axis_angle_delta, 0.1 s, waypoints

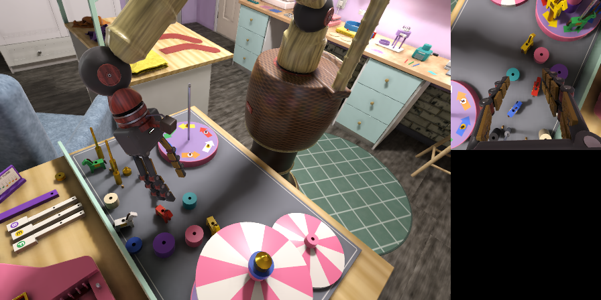R 603 418 148, -34 23 -91, 61 79 -2, 64. Camera 638 780 618, -29 -66 -70, -95 29 12

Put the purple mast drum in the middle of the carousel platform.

position: 2.0 4.2 -3.1; rotation: 0.33 0.23 -0.92 18.6
